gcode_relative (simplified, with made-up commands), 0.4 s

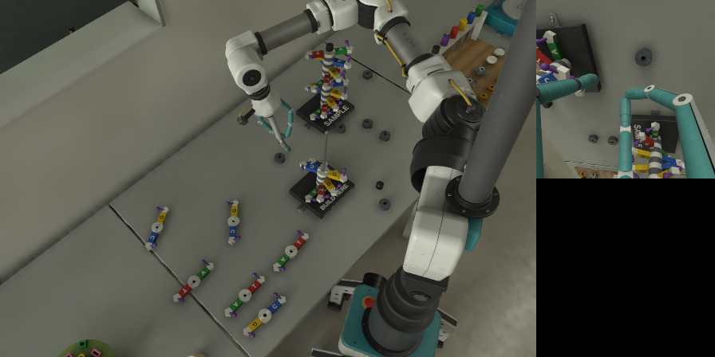R 465 -276 888, -25 -14 -96, 51 -86 -1, 28, tips 0 -47 200, 6 3 200, -6 3 200. Base. Camera 152 492 1936, 24 -49 -84, -93 -37 -6

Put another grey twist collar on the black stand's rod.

G91 G1 X24.3 Y-5.4 Z-48.5 A-0.6 B0.3 C18.5 S26.9
